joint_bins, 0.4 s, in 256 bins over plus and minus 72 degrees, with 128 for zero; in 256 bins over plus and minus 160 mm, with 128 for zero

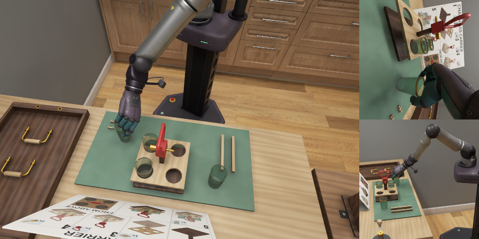R joints -31 58 -41 105 -43 -37 13, 632 3 82, 38 -39 -84, 71 71 -1, 34, tips 15 12 124, 15 80 126, 6 44 74, -10 40 66, -21 39 60. Torso joints 725. Camera 955 375 734, -55 -26 -79, -48 88 5

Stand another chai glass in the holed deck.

128 126 127 128 126 129 129 47 129 132 127 129 124 127 128 128 127 128 128 128 128 128 127 128
